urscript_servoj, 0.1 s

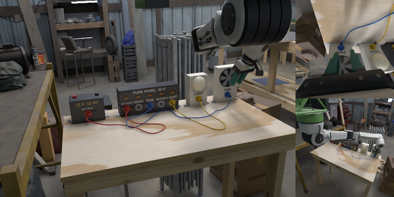R joints 6 76 83 58 -45 -83 -81, 919 -351 949, 49 13 -86, -25 97 0, 32. Torso joints 481. Base. Camera -174 363 1318, 91 -23 -33, -26 -96 -5
servoj([0.1082, 1.3242, 1.4525, 1.0205, -0.7775, -1.4460, -1.4164])
rq_move(167)
set_torso([0.481])
set_base([0.000, 0.000, 0.0000])

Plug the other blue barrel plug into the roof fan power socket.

servoj([0.1496, 1.3825, 1.4297, 1.0110, -0.8141, -1.6070, -1.5922])
rq_move(70)
set_base([0.000, 0.000, 0.0002])
